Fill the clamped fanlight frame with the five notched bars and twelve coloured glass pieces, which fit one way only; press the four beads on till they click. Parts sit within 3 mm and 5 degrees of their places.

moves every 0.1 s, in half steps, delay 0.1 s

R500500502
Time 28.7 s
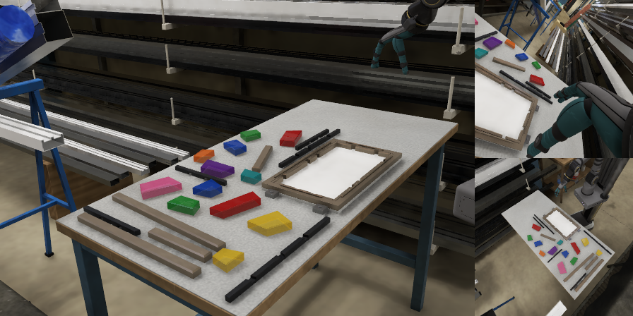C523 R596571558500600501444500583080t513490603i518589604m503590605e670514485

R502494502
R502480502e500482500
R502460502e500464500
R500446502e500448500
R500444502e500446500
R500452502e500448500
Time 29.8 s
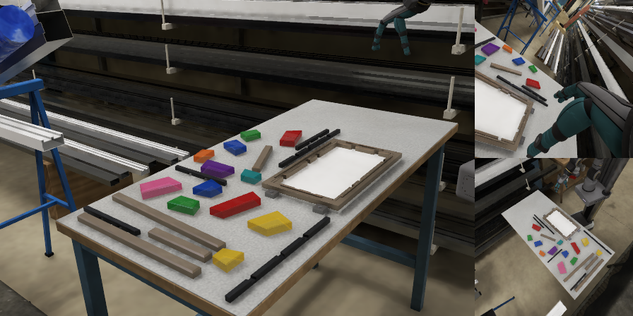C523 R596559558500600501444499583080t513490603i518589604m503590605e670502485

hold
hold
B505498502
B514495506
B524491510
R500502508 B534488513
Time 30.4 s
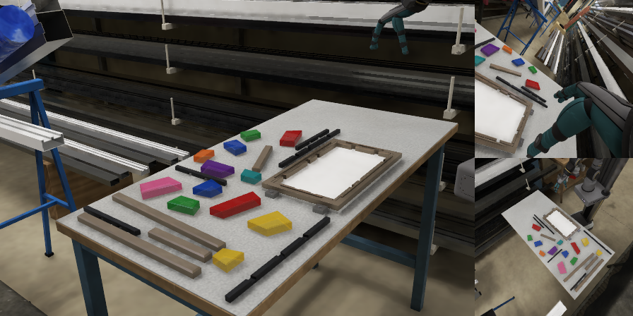C523 R594559561500600501444499583080t513490603i518589604m503590605e669502488

B542485517
B550482520
B556480523
B562478525
B566477526
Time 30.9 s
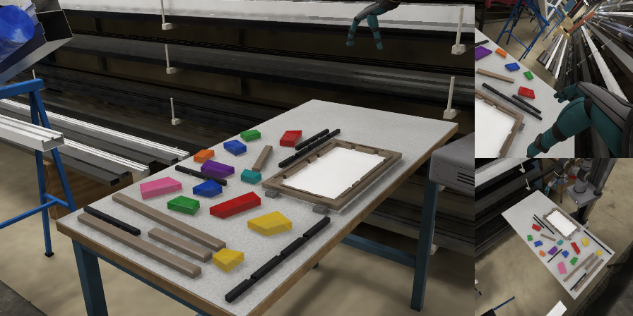C523 R582559580500600501438499579080t513490603i518589604m503590605e662502510

B568476527
B569476528
B568477528
B567477526
B563478525
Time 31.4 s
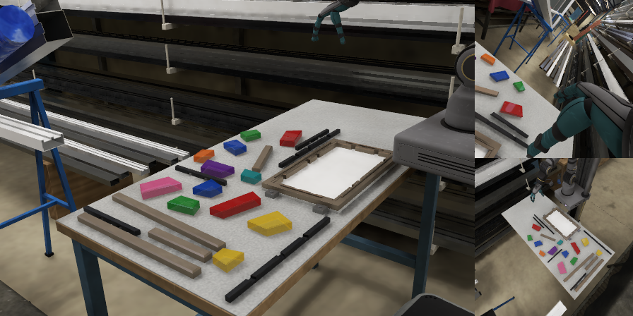C523 R562559606500600500431499572080t513490603i518589604m503590605e649502543

B558480523
B551482521
B544484518
B536487515
B527490511
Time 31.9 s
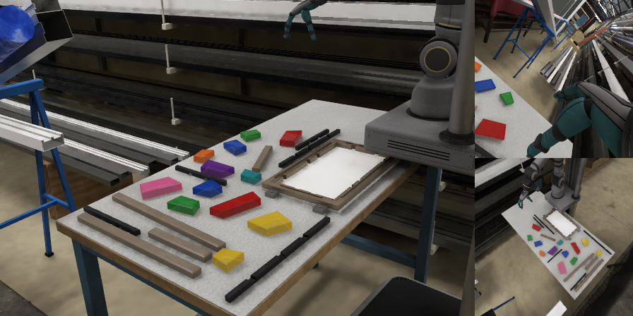C523 R544559625500600500425500566080t513490603i518589604m503590605e634502573

B517494507
B508497503
hold
hold
hold
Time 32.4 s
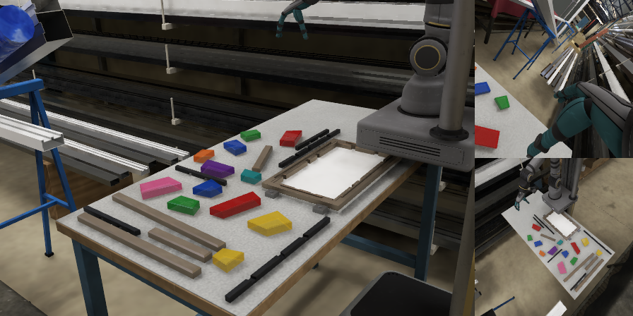C523 R541559628500600501424499566080t513490603i518589604m503590605e632502577

hold
R500502500500494500500t500502501i500498501m500497500
R502506498500486500500t500508501i500492501m500492500
R505516493500466500500t500511501i500489501m500488500
R509526485500446500500t500513500i500488500m500488500
R510538480500424500500t500511500i500489500m500488500
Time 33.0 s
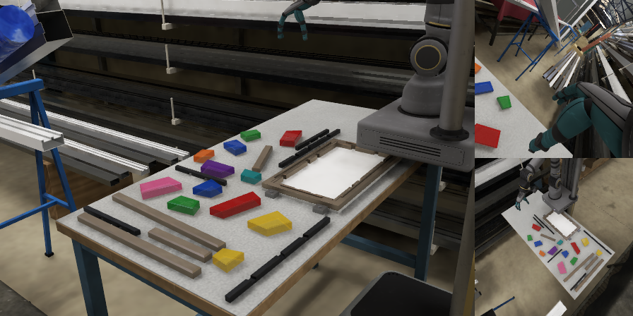C523 R542561627500600501417500556067t513499605i518579606m503580605e633502577

R513548476498410500500t500512500i500489500m500488500
R511560474498402502500t500514500i500489500m500488500
R511568472500398502500t500512500i500489500m500488500
R511576472500396502500t500510500i500489500m500489500
R513584472500396502500t500503500i500494500m500495500
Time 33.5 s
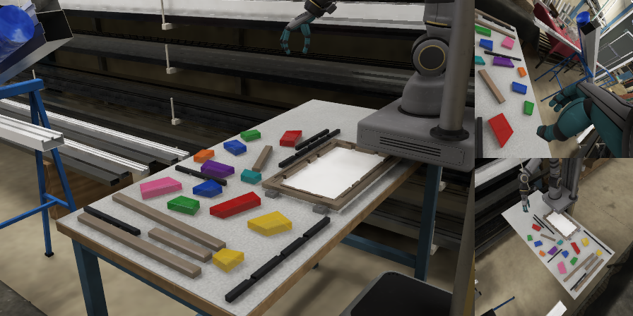C523 R544571622500600500400500500034t513516605i518563606m503563605e631502581

R513590474500396502500t500503500i500496500m500496500
R513594474500398502500t500501500m500499500
R513596472500398500500t500506499i500495499m500497499
R514598470500398500500t500501500i500498500m500499500
R514598470500398500500t500501500i500501500
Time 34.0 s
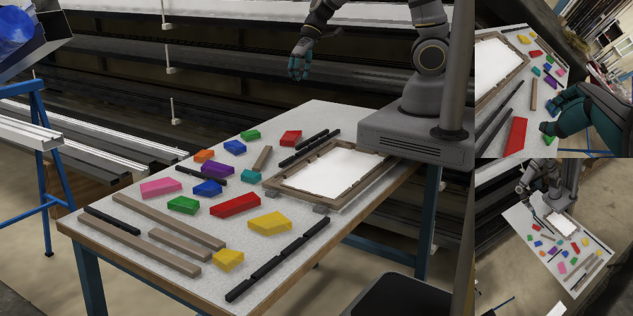C523 R547590615500600500429500430020t513522605i518555605m503556605e612505589

R514598470500396500500i500502500
R513596472500398500500
R515594472500398500500
R516588470500398500500e429554507
R516582470500398500500e436552494
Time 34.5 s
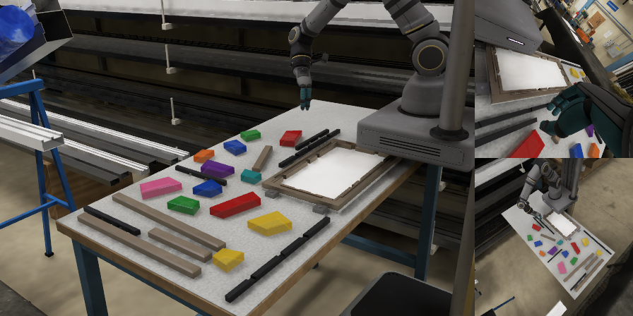C523 R550612609500600500498500400020t513523605i518555605m503555605e593516596

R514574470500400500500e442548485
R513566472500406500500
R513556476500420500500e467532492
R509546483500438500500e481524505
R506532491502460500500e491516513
